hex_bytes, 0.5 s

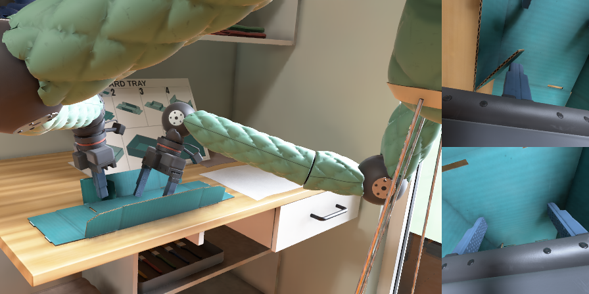R -145 404 1002, -28 93 -25, 67 0 -74, 99. L -255 382 970, 15 98 14, 67 0 -74, 0. Base. Camera 1221, 2 25 97, 100 -7 0

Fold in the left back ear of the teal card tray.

80080080080080080018D7F4804801800800800FFD800800800
